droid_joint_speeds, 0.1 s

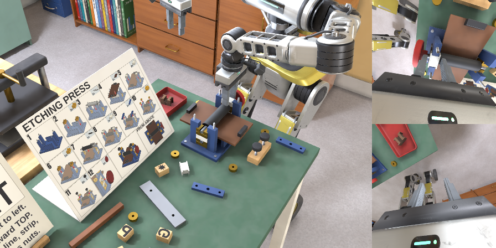R joints 132 66 -115 133 -68 89 -117, 304 -235 1042, 0 0 -100, 0 -100 0, 48. L joints 106 30 -108 119 -82 74 9, 351 78 947, 0 0 -100, 97 24 0, 33. Torso joints 407. Base. Camera 1111 743 1761, -48 -55 -68, -75 66 0

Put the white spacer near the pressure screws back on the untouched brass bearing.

[0.00, 0.00, 0.00, 0.00, 0.00, 0.00, 0.00, 0.56, 0.00, 0.00, 0.00, 0.00, 0.00, 0.00, 0.00, 0.69, 0.000, 0.000, 0.000, 0.00]
